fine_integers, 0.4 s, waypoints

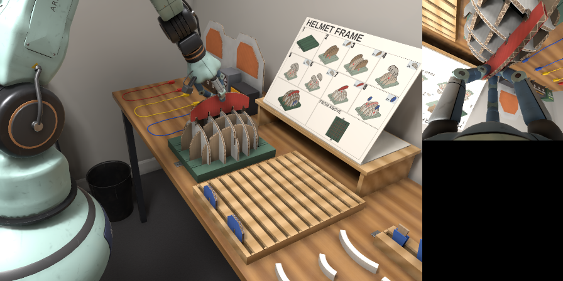R 478 203 169, 47 2 -88, -2 100 1, 0, tips 0 -11 146, 4 4 146, -6 4 146. Base. Camera 34 -594 587, 39 75 -53, 88 -47 -1
47849,20269,16865,-294,26522,178,37,0,-1141,14625,409,445,14596,-581,409,14551,0,0,0

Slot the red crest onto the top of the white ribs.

47849,20269,14265,-304,26540,156,3195,0,1499,12825,-2588,-1478,11611,2361,-1360,11769,-42,-73,-1
